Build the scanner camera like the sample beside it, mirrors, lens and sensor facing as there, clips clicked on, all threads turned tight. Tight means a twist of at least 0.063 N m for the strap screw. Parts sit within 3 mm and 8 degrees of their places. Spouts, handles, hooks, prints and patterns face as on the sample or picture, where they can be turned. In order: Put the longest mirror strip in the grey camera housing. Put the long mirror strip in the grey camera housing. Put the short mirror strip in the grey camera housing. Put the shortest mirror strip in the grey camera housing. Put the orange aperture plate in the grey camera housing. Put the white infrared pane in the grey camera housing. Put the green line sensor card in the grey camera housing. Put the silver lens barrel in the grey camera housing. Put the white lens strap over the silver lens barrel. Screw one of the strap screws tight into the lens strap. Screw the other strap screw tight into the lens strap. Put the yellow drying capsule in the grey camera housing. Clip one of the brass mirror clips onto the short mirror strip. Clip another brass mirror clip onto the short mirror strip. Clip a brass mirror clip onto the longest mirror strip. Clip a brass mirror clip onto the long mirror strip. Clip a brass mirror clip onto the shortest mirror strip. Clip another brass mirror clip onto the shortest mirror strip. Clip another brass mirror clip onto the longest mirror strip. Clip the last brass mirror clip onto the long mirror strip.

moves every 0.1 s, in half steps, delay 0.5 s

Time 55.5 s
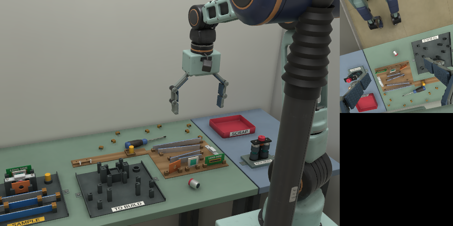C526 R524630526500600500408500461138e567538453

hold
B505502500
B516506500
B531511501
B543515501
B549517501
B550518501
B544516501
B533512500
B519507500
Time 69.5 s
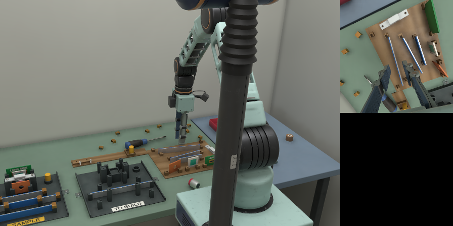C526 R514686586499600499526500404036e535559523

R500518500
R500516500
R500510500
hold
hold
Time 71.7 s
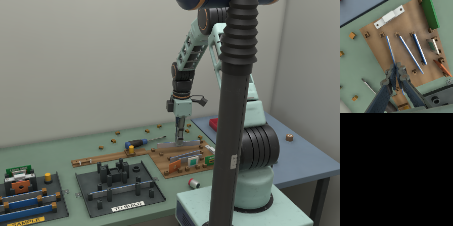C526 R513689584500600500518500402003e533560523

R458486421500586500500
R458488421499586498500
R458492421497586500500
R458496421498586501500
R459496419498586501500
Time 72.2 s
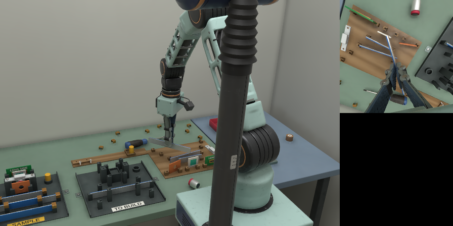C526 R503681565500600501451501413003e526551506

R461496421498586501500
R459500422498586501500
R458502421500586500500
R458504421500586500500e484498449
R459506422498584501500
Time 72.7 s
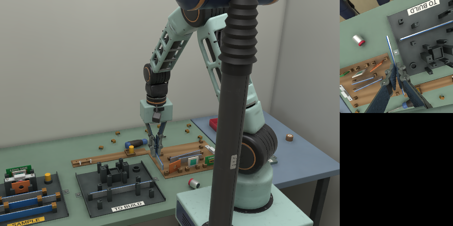C526 R492678543501600501403501476003e522546490

R462510425498582501500
R466512434498572501500
R470514445500560500500
R478516461500544500500
R484520472498532501500
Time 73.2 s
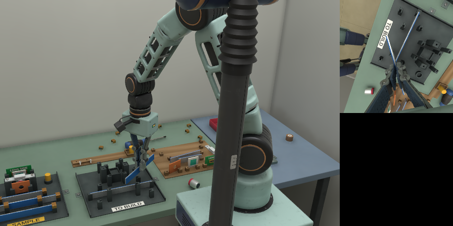C526 R480679521501600501415500553003e519544477

R493524485498516501500
R499526496
R500518500
hold
hold
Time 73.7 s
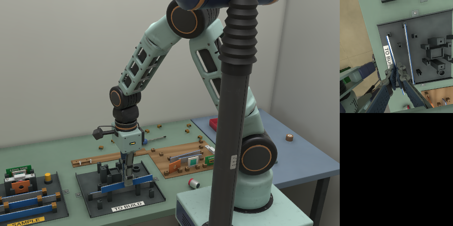C526 R472683506501600501457500590003e513545467

hold
R500504500
R500508503
R500512503
R500512500
R499510498
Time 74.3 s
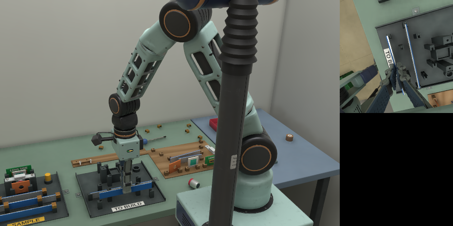C526 R472687505501600500461500592003e510547467

R500510500
R500512500
R500512500501500502500
R500510500
R500510500
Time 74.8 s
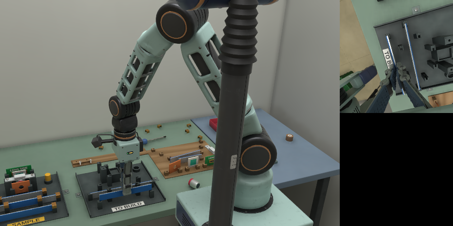C526 R472689505501600500461500592003e508549467

R500510500
R500512500
hold
hold
R500502500500500500510
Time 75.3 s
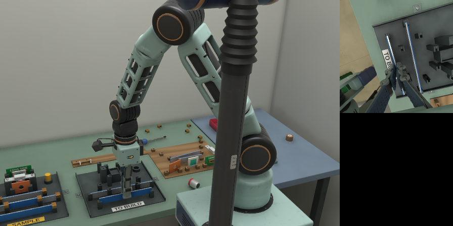C526 R472692505500600501461499592003e506550468

R500502500500500500507
hold
hold
R500498500
R500486500
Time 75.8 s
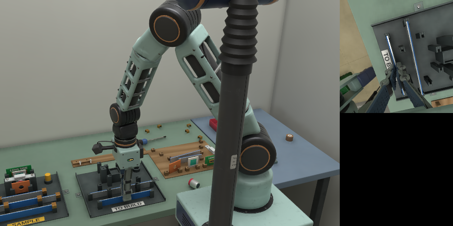C526 R472694505500600501461499592003e504551469

R500468500
R505458506
R511454517500500500523
R529458541499498498500
R550466570499496498500
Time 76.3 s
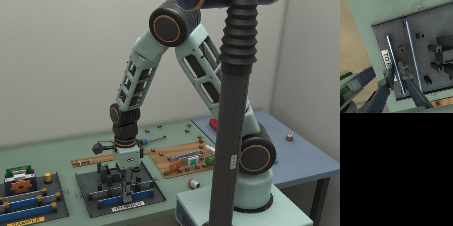C526 R472694505500600501461499592013e504551469

R565478594500494500500
R573488603500494500500
R574494605500494500500
R574498605500494500500
R575504607500494500500
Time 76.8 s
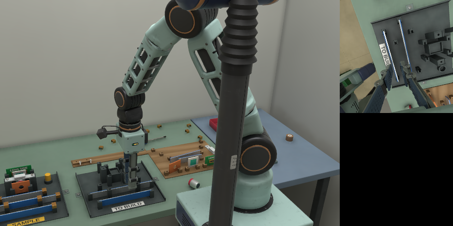C526 R476683511500600500460500592030e513546468

R575506607502494499500
R574510605502494499500e490526566
R571512602502494499500
R564514590500496500500
R555514576500496500500
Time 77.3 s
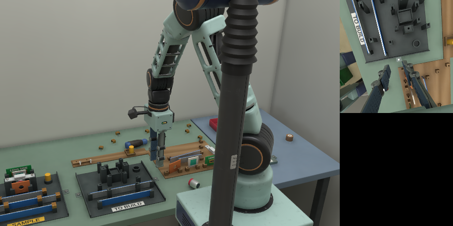C526 R496680540499600499455500589036e517545482

R539516553
R522516533
R511510520503498500500
hold
R500500500
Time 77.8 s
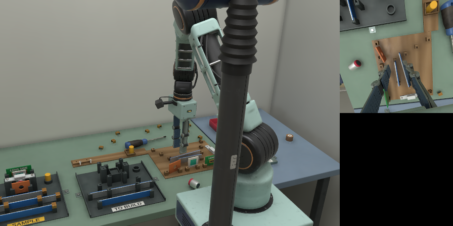C526 R515684566499600498451501587036e516553502

hold
R499500498500500500477
hold
hold
hold
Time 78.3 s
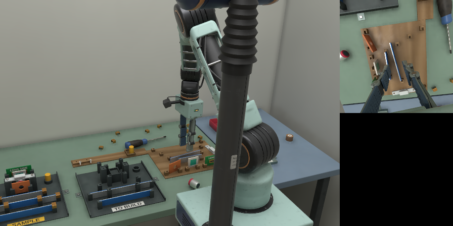C526 R520686573499600499449501586036e517557510

hold
R500508500
R502520499500500497500
R500528497
R499528498
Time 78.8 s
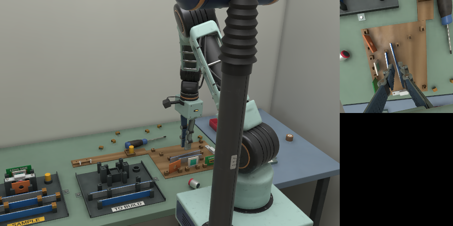C526 R520686573499600499449500586013e517556510

R500522500
R500520500
R500518500
R500518500
R500512500
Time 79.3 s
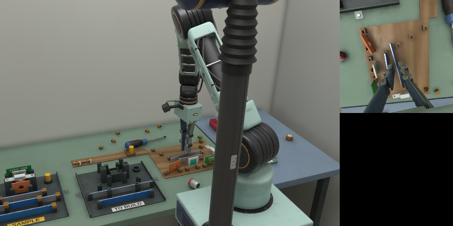C526 R520691573500600499449501586013e516558511

hold
hold
R500500500500502500487
hold
hold
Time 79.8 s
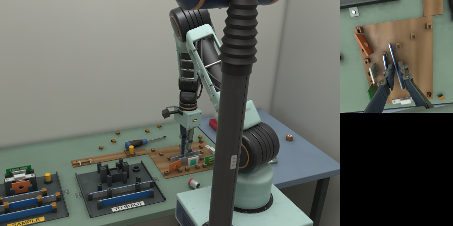C526 R520696573500600499449501586013e515561514

hold
hold
hold
hold
hold
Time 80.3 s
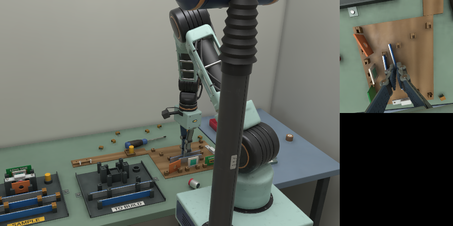C526 R520696573500600499450501586004e515561514

R500482500
R496462495
R479446481
R458442462500502500500
R433450441500504500500
R413462424500506500500
R404476416499506498500
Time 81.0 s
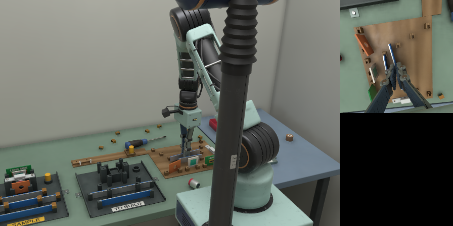C526 R520694573500600499450501586003e515560514

R403486414499506498500
R406494414500508500500
R405498413498508501500
R403504414498506501500e471504449
R408510420498506501500e466510453
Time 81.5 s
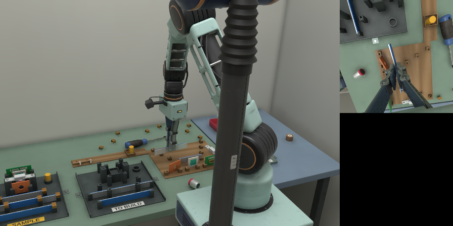C526 R503681558500600500453500588003e514551497

R420516429498506501500
R437522443498504501500
R457524463
R477522478498502501500
R491512492
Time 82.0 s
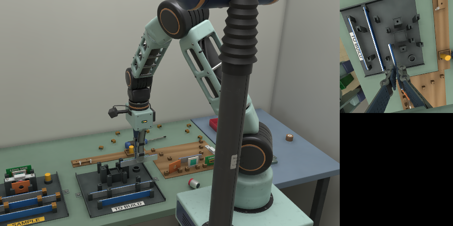C526 R477680535501600500458500591003e508549480

hold
hold
hold
hold
R500504500
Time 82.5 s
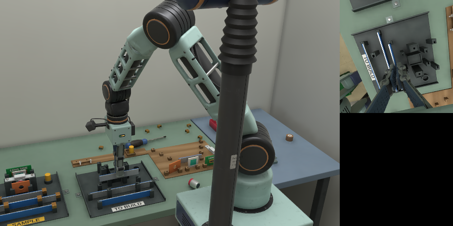C526 R464686523501600499461501592003e501553474

R500510500
R501512502
R501512502
R500510500
R500510500
R500512500499500498500
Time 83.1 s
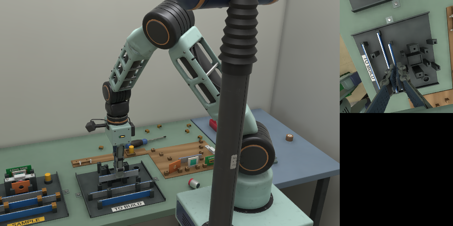C526 R464686523501600499461501592003e501554474

R500512500
R500510500500500500500
R500510500
R500510500
R500512500
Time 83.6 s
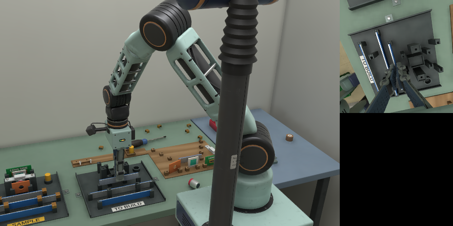C526 R464689523501600499461501592003e499555475

R500510500
hold
hold
hold
hold
